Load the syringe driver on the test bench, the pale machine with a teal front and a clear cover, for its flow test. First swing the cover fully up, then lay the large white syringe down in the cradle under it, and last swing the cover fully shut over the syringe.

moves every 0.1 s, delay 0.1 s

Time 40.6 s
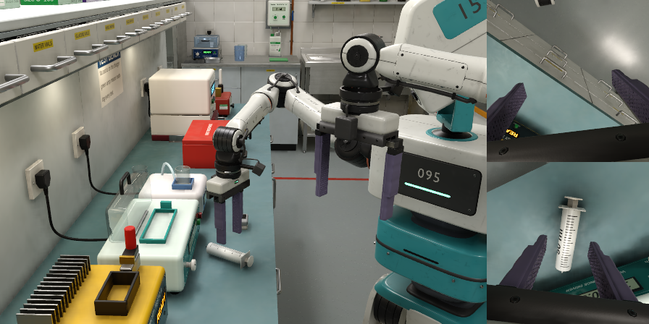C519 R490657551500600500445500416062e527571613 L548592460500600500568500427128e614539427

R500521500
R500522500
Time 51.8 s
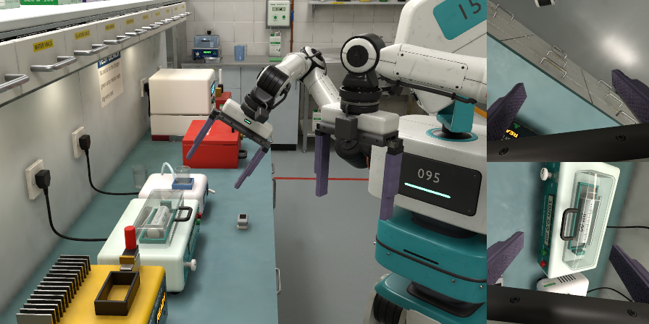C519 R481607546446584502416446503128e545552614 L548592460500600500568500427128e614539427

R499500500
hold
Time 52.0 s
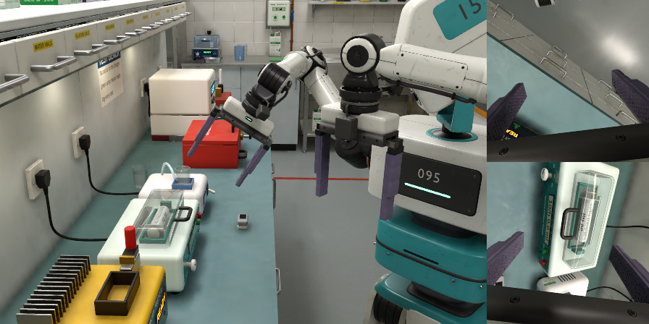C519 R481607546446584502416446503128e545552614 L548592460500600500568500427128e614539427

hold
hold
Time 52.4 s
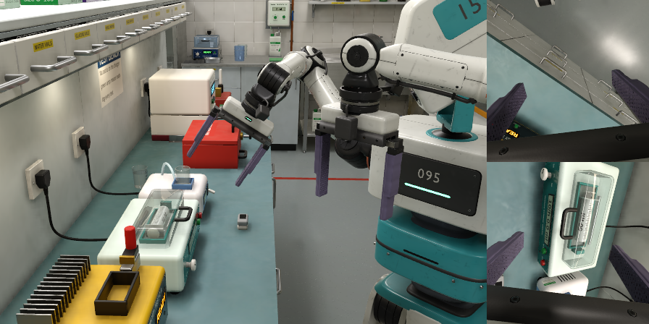C519 R481607546446584502416446503128e545552614 L548592460500600500568500427128e614539427

hold
hold
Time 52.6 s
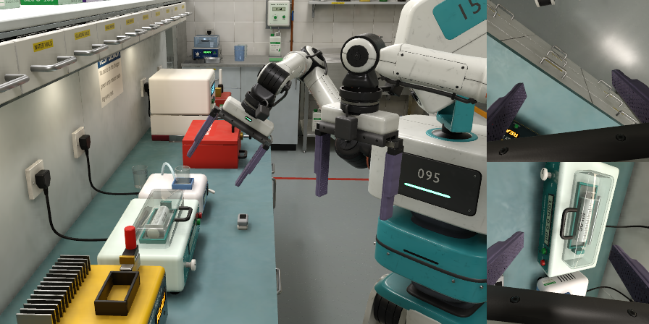C519 R481607546446584502416446503128e545552614 L548592460500600500568500427128e614539427

hold
hold
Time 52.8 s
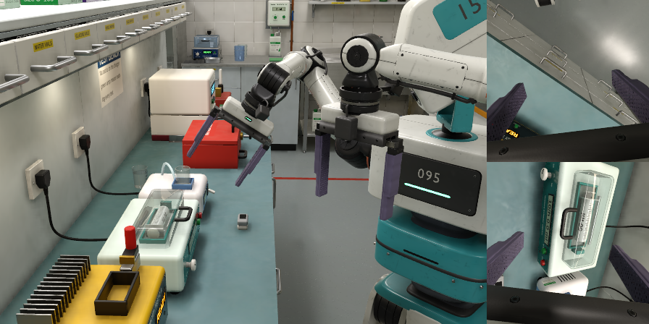C519 R481607546446584502416446503128e545552614 L548592460500600500568500427128e614539427

done
